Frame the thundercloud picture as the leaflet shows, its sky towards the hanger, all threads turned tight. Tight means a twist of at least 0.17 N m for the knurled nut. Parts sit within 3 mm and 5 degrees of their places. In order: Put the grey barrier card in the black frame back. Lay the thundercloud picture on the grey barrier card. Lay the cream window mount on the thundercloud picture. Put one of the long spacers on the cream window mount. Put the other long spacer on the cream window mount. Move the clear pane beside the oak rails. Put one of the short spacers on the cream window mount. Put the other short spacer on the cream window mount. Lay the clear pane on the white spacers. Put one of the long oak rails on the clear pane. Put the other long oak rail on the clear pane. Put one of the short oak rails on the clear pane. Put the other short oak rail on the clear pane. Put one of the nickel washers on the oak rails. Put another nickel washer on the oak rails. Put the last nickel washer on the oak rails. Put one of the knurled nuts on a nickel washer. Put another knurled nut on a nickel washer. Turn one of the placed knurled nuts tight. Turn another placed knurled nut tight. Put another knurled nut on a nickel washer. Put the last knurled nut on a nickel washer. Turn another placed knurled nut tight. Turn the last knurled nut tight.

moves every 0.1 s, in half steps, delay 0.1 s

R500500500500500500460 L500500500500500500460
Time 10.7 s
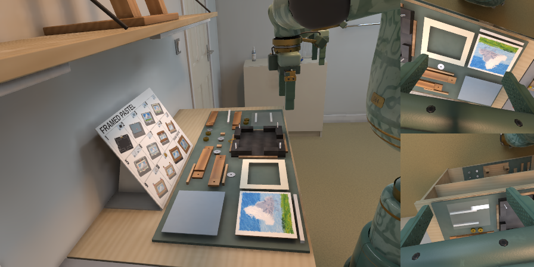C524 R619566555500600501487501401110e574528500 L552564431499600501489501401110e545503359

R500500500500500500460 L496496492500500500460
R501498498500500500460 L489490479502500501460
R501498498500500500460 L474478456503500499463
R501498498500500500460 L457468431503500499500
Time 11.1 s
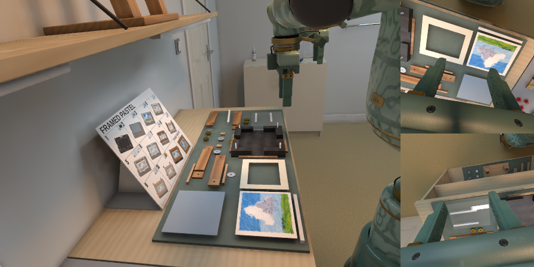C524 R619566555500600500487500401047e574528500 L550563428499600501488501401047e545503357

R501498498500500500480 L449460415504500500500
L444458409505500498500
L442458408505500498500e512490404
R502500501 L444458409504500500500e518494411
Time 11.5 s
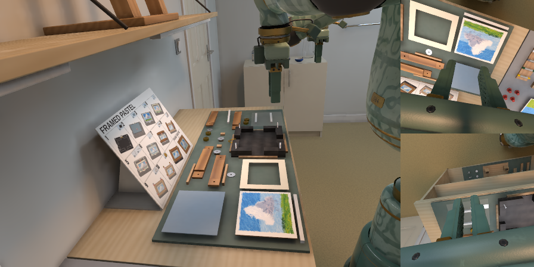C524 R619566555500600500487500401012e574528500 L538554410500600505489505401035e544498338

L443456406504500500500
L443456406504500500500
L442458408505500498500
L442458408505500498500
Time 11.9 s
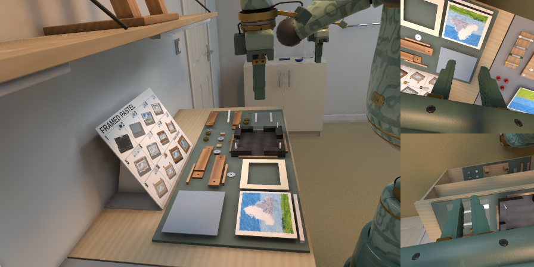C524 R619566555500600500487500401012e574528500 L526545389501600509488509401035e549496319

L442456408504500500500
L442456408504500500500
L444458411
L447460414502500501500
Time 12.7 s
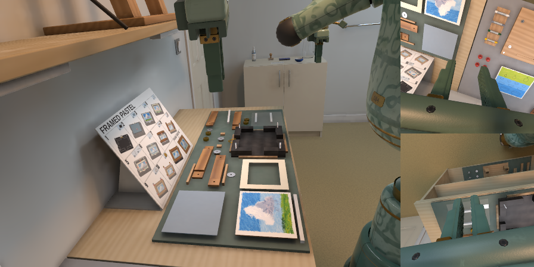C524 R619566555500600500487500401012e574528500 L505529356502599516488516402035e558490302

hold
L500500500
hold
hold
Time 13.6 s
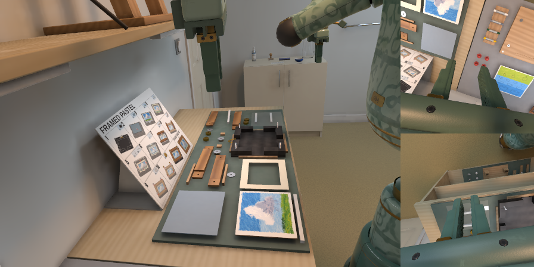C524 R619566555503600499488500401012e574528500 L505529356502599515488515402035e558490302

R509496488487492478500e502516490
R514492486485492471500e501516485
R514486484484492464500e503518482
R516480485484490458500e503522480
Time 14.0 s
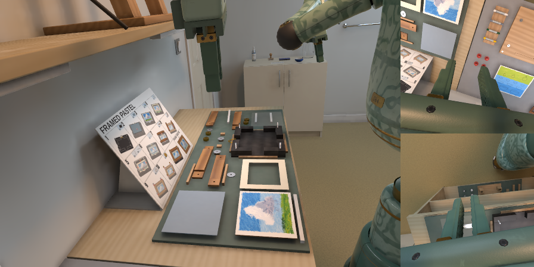C524 R621565552520597490492492401012e574531497 L505529356502599515488515402035e558490302

R516472485484488451500e505524476
R514464486482488444500e505524474
R511454489484486439500e506526472
R503442491487486431500e509530469
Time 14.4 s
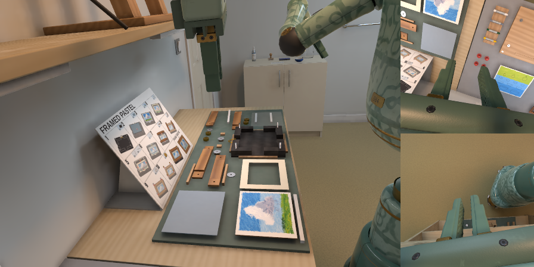C524 R624559549554582481495481402012e575536492 L505529356502599515488515402035e558490302

R492428493491484426500e511530466
R476418495496480419500e513532464
R455410496502478415500e515532461
R420400496512474411500e513530458
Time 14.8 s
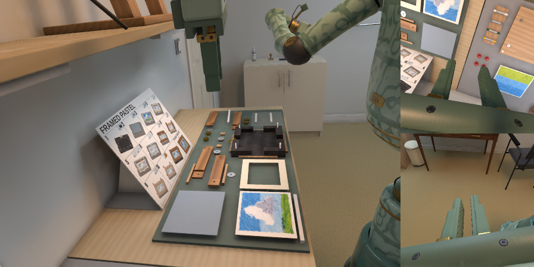C524 R622544547591540486495477403012e577542485 L505529356502599515488515402035e558490302

R364380492537460407500e506518455
R294356475568440410500e495504449
R242348432590418418500e488492446
R211352371603400423500e487490442
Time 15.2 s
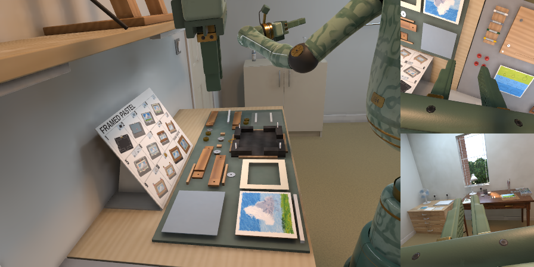C524 R593519545595473515516503401012e578546475 L505529356502599515488515402035e558490302

R208372298611388430500e489488438
R229406224615380436500e493488438
R270446160617372439500e495488438
R338482143615376449500e499488451
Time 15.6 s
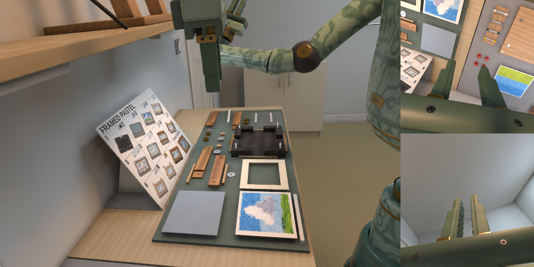C524 R532493504543413525588534467012e575543462 L505529356502599515488515402035e558490302

R435488239599406475500e496492494
R508474364578436501500e494498540
R542460422571452516500e489492564
R562446397584462527500e477470566
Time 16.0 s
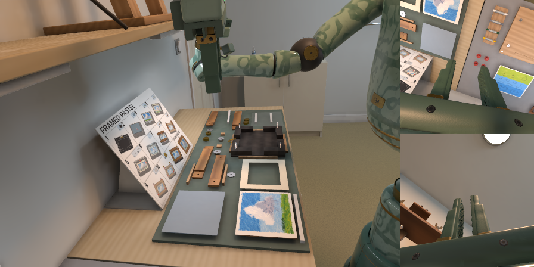C524 R513489448521405476586506551012e573541459 L505530355502599516488516402035e558491302

R576448353601472538500
R581478340609480545500
R573518361610488547500
R502500494502500501500
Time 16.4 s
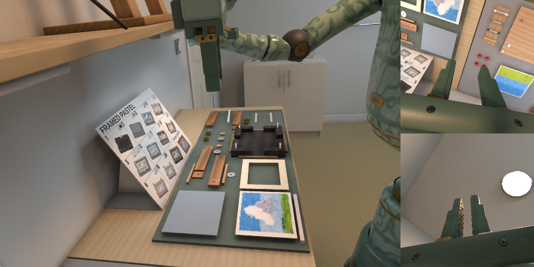C524 R523483428542432440574488566012e569535469 L505529356502599515488515402035e558490303

hold
hold
R500498500
R501498503500500500500
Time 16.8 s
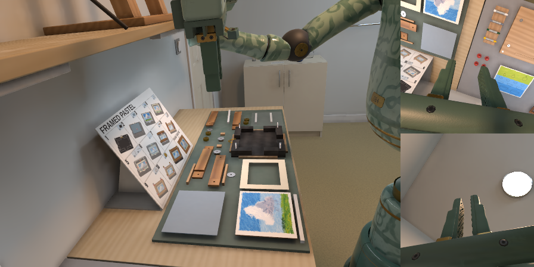C524 R523483427543433439574487566012e569535469 L505529356502599515488515402035e558490302

R504498501
R506498500
R516502497502500501500
R527510491507500503500
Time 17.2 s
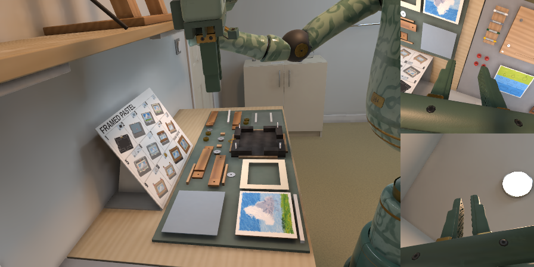C524 R523483427542433439574487566012e569535469 L505529356502599515488515402035e558490302

R539522482514498507500
R551536472524496511500
R560552465533494514500
R565568458544494520500
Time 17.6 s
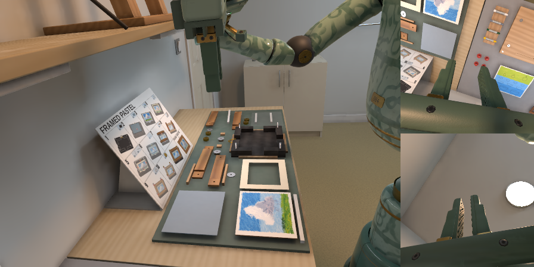C524 R531488423546442433574483566012e573541472 L505529356502599515488516402035e558490302

R566582454551496523500
R561592457559496526500e511504545
R552600464564498528500
R539606474570500530500
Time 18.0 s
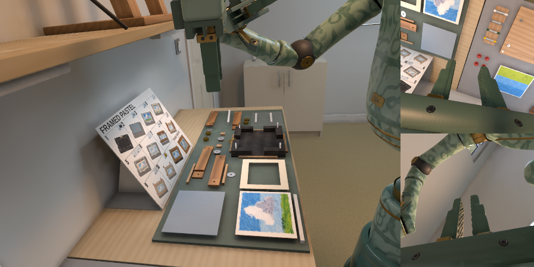C524 R544505414555476420575472560012e577544480 L505529356502599515488516402035e558490302

R521602489572504531500
R506596502571506533500
R490586515571508533500
R472572530571512533500
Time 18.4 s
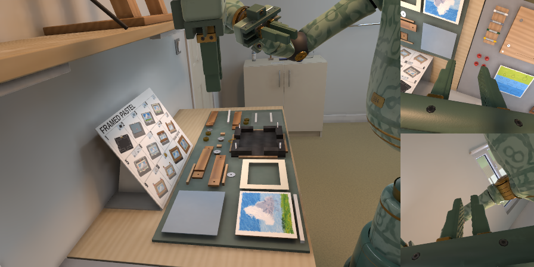C524 R550527411553531421583462542012e575537491 L505529356502599515488515402035e558490302

R459554542568514534500e473428526
R450534550567514533500e472422517
R444514554561514531500
R439496556555516529500
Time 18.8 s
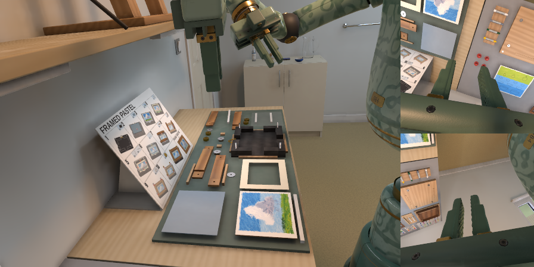C524 R542539420534577446594469515012e570522498 L505529356502599515488515402035e558490302

R439482556551516530500
R442470553546514526500
R451466546537512520500
R460466538530510517500
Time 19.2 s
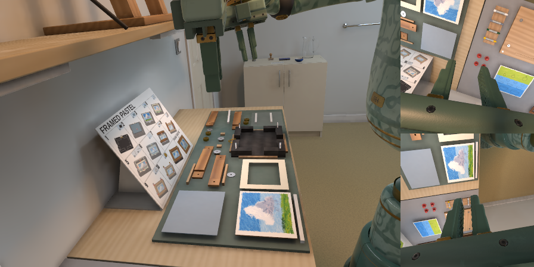C524 R528536433512597478599487495012e565503498 L505529356502599515488515402035e558490302

R467470531524506515500
R478476519515504510500
R488486510509504505500
R496494505
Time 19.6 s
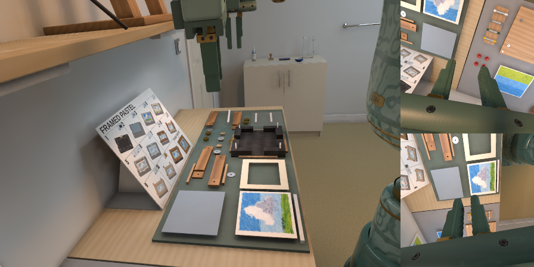C524 R521530439501600495599499489012e564492497 L505529356502599515488515402035e558490302

hold
hold
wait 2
R503500499
R504500500
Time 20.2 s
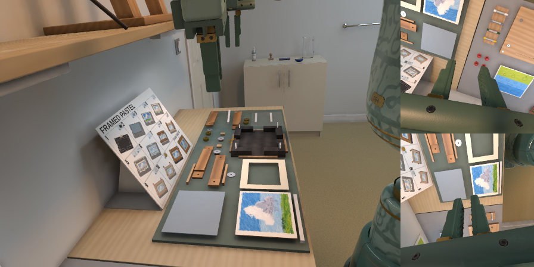C524 R520529440500600497599500488012e564491496 L505529356502599515488515402035e558490302

hold
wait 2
R500500500
R500504500e500504500 L500506500e499504497
R500512500e499510502 L500514500e500512500
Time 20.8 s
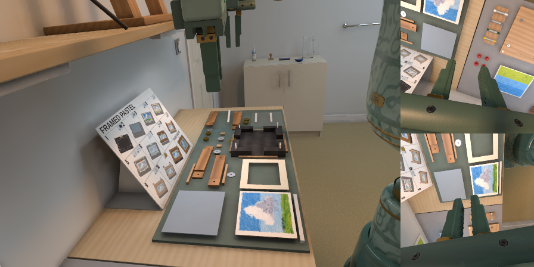C524 R520530440500600497599500488012e564491497 L505529356502599515488516402035e558490302

R502522501 L500520500e499518497
R500528500e497524501 L500526500e499526497
R500534500e499526504 L502534501e499532497
R502540501e497534503 L502540501e499536497
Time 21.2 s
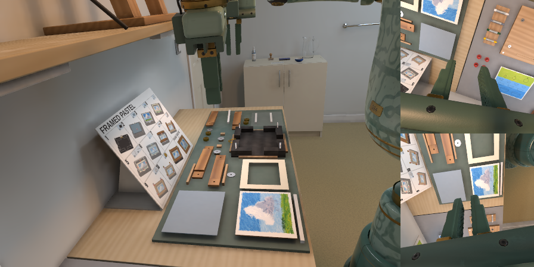C524 R520535440500600497599500488012e563495497 L505535356502599515488515402035e558494302

R502546501e497542503 L500546500e498538495
R500550500e496542505 L501550498e498544495
R500546500e494542504 L501546498e497544497
R502546501e495544502 L500544500e495546496
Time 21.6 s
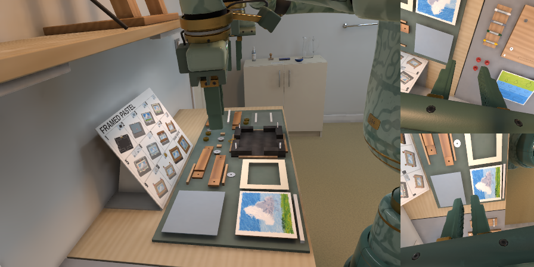C524 R520546440500600497599500488012e563504498 L505546356502599515488515402035e557503301

R503542499e495542502 L502542501e495540496
R503540499e495540502 L502540501e495538496
R500538500e495538502 L502538501e495538496
R500536500e495536502 L500536500e494538498
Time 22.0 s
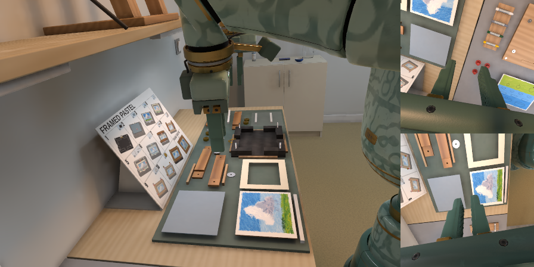C524 R520555440500600497599500488012e562513499 L505555356502599515488515402035e557512301

R502536501e495534502 L500536500e495534496
R502536501e494536504 L500536500e497536497
R500534500e492534504 L503534499e495536496
R500538500e492538504 L503538499e495540496
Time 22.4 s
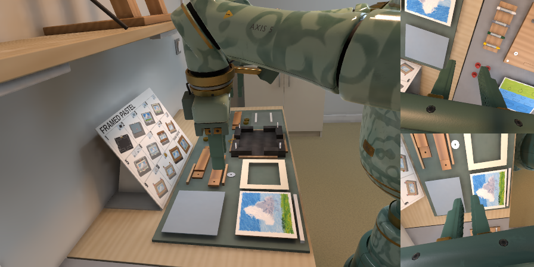C524 R520563440500600497599500488012e561521500 L504563356502599515488515402035e556520300

R500540500e492540504 L500540500e494540498
R502534501e492536504 L500534500e494534498
R502538501e492540504 L502538501501500498500e494538498
R502534501e492536504 L502534501e494534498
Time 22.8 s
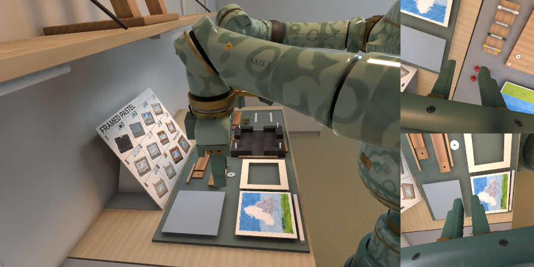C524 R520571440500600497599500488012e559529501 L504571356502599515488515402035e555528299

R500534500501498498500e492534504 L500534500e495534496
R500536500e490536503 L500536500e495536496
R503538499e490540505 L502538501e493540495
R502538501e491542507 L502540501e493542495
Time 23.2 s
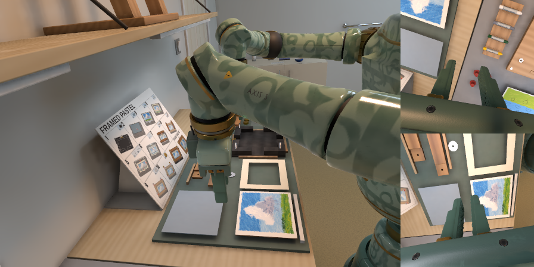C524 R520580440500600497599499488012e557537501 L504580356503599516488516402035e554536298

R502540501e491542507 L500540500e493542495
R500540500e491542507 L500538500e493540495
R500538500e489540507 L502538501e493540495
R500542500e489544507 L502542501e494544493
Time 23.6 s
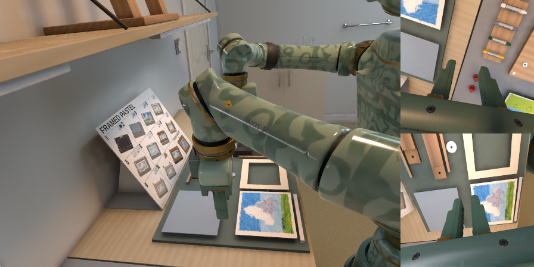C524 R520589440500600497599499488012e555546503 L504589356502599516488516402035e553545297

R502540501e489544507 L500540500e493542495
R502536501e489540507 L500536500e493538495
R502540501e489540507 L503538499e494540493
R502540501e489540507 L503538499e494540493
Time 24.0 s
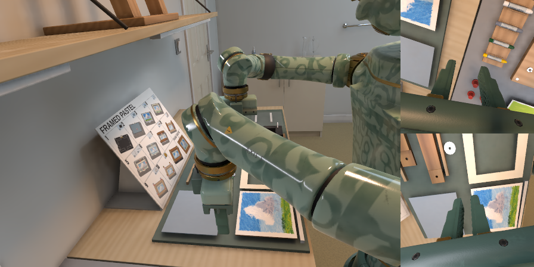C524 R520597440500600497599499489012e553556504 L504597356502599516488516402035e551554296

R500534500e489538507 L502534501e493536495
R502534501e487538506 L502534501e493536495
R502538501e487540506 L502538501e491540495
R503540499e487542506 L500538500e491542495
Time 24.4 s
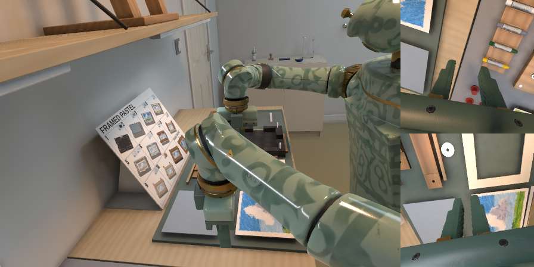C524 R520606440500600497599499489012e550564505 L504606356502599515488516402035e550563294

R503536499e487538506 L501536498e494538493
R502530501e487534506 L503530499e494536493
R502524501e487532506 L504524501e491534495
R502518501e490524505 L502518501e493526495
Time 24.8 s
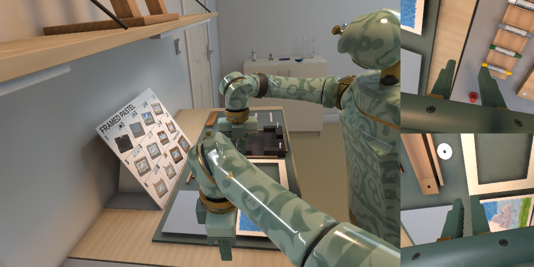C524 R520613440500600497599499488012e547572506 L505613356502599516488516402035e548571293

R503508499499500502500e495508502 L501508498499500502500
hold
L504498501
hold
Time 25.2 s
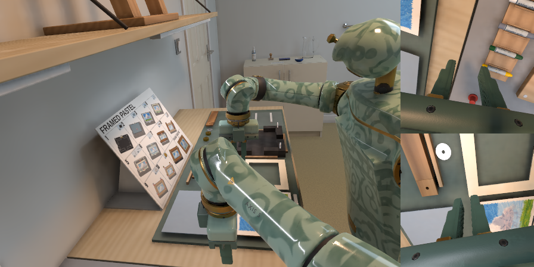C524 R521614440499600497599500488012e546575507 L505614355501599515488515402035e548575292

hold
hold
R488500487 L485500501
R470500472 L465500502
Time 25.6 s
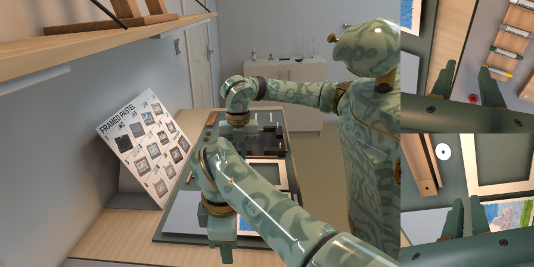C524 R520615440499600497599500488012e546575507 L504615356501599515488515402035e548575292

R445500447 L439502503
R427500428 L424502504
R412500416 L432500505
R409500413 L454500504
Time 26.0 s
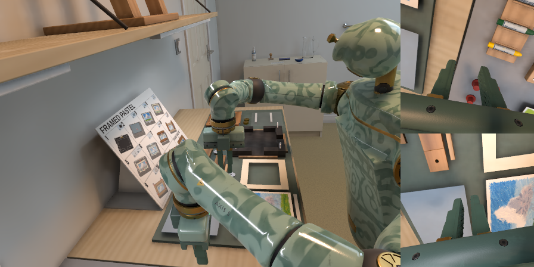C524 R507615427500600497599499488012e540573494 L491615356502599515488516402035e542575298

R411500413499502502500 L476498502
R417500418
R436500438499500502500
R460500459
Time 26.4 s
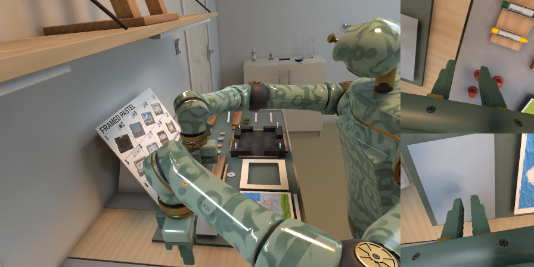C524 R488615410501600497599499488012e537570467 L486615357502599515488515402035e538575302

R479500482
hold
hold
hold
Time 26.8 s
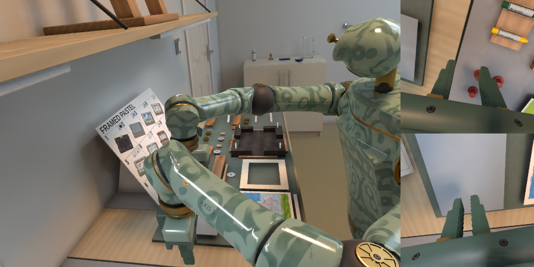C524 R484615407500600497599499488012e539569455 L486615357502599515488515402035e538575302

B499496498
B497484492
B495469486
B493459481
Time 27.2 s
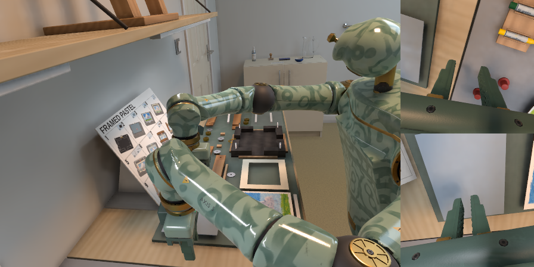C524 R485615412500600497599500486012e540569459 L487615362502599516486516402035e538575306

B493457480
B494465484
B497481492
hold
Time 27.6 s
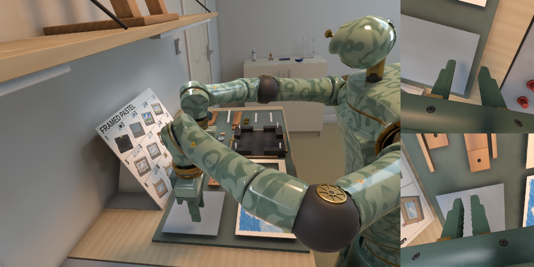C524 R491615438500600496598500481012e548569480 L490614388503599515481515403035e538575328

hold
hold
hold
hold
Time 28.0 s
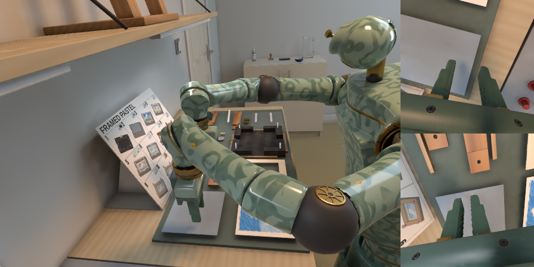C524 R491615437500600497598500481012e548570482 L490615387503599515481515403035e538575329

hold
R501502498 L500502500
R502514501 L495512502
R500530500500502500500 L485524505
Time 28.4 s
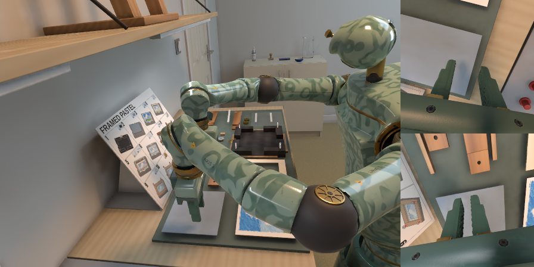C524 R491616437500600497598500481012e548570482 L489615387503599515481516403035e538575329

R498550499 L474542507500498500500
R499560497500502500500 L469552510
R500554500 L478548509
R500540500499502502500 L488536504
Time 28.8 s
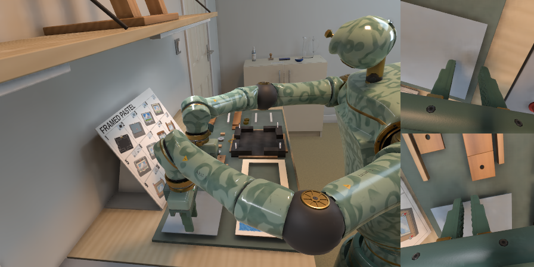C524 R491627437500600497598500480012e548576483 L484625389503599515482516403035e535579333

R500528500 L496524500
R501518498 L500518500
R501510498 L501510503
R501504496 L502502505
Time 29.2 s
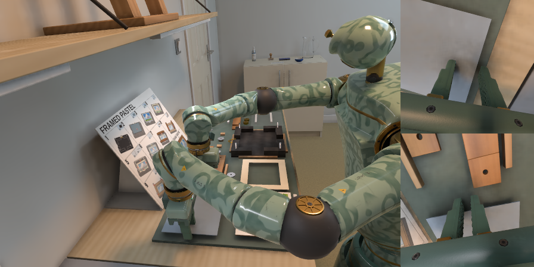C524 R490633437499600497598500479012e547580484 L482630389503599515482516403035e535583334

R501500492 L504500508
R499498491 L503500510
R499498491 L503500510
R501498492
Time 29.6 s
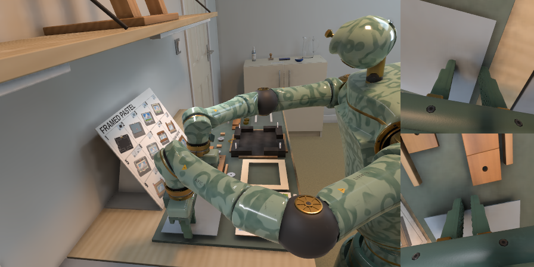C524 R490633436499600497598500479012e548580482 L483630391503599515482515403035e534583335

R501498492 L504500508
hold
hold
R503490493 L504492508
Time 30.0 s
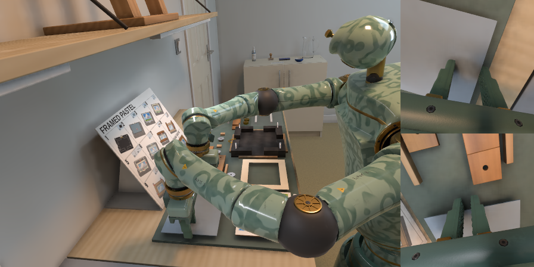C524 R490633436499600498598500479012e548580481 L483630391502599514482515403036e534583335

R503480493 L504482508503500499500
R502464494 L503464510
R505452498 L506452513
R512448509 L512448524
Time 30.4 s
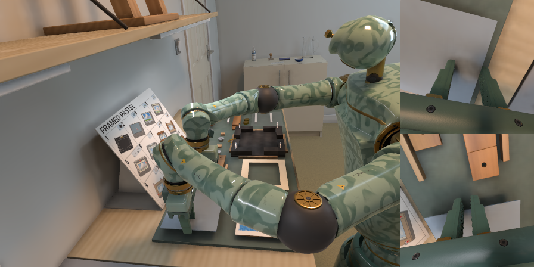C524 R490628436499600498598500479012e548578481 L483625391503599515483515403036e534581335

R520452520 L520452537
R530466539 L530466556
R542480554 L540480570
R548490565 L547490581
